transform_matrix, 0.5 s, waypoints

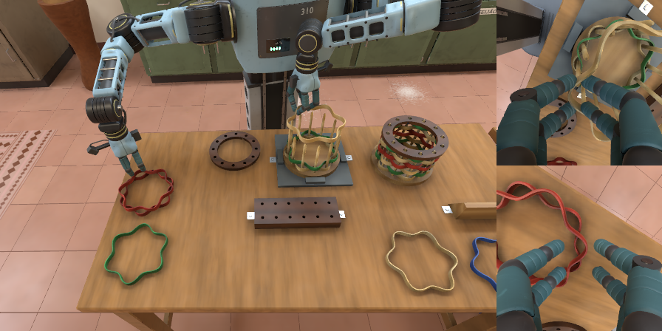R 235 -530 64, 0 0 -100, -95 -31 0, 31, tips 18 -24 131, 19 24 131, -19 24 131, -19 -25 131. L 221 10 169, 0 0 -100, 95 31 0, 3, tips 18 10 129, 19 -10 130, -19 -10 130, -19 10 130. Base. Camera 894 -263 742, -64 9 -76, 20 98 -5
right matrix: 0.309 -0.951 0.002 0.235 -0.951 -0.309 0.005 -0.530 -0.004 -0.003 -1.000 0.064; gripper: 0.031; thumb: 0.018 -0.024 0.131; index: 0.019 0.024 0.131; middle: -0.019 0.024 0.131; ring: -0.019 -0.025 0.131
left matrix: -0.310 0.951 0.001 0.221 0.951 0.310 -0.003 0.010 -0.003 0.000 -1.000 0.169; gripper: 0.003; thumb: 0.018 0.010 0.129; index: 0.019 -0.010 0.130; middle: -0.019 -0.010 0.130; ring: -0.019 0.010 0.130
base: 0.000 0.000 0.000

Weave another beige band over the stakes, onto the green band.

right matrix: 0.309 -0.951 0.002 0.235 -0.951 -0.309 0.005 -0.530 -0.004 -0.004 -1.000 0.064; gripper: 0.032
left matrix: -0.324 0.946 -0.002 0.222 0.946 0.324 0.000 0.011 0.001 -0.002 -1.000 0.121; gripper: 0.000; thumb: 0.020 -0.003 0.124; index: 0.016 0.010 0.119; middle: -0.022 0.011 0.119; ring: -0.022 -0.012 0.118
